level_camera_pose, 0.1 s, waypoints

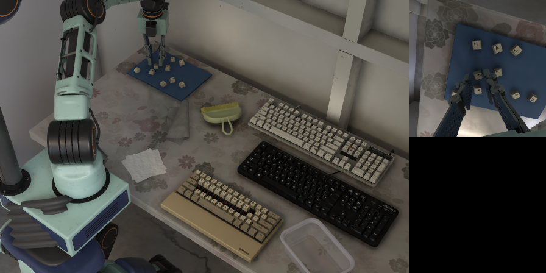R -165 1289 1651, 0 100 0, 99 0 -13, 23. Base. Camera 1332, 0 71 70, 100 0 0
R459822663500600500599500487023 B500500500

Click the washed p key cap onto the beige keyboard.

R459824663500600500600500490023 B500501500
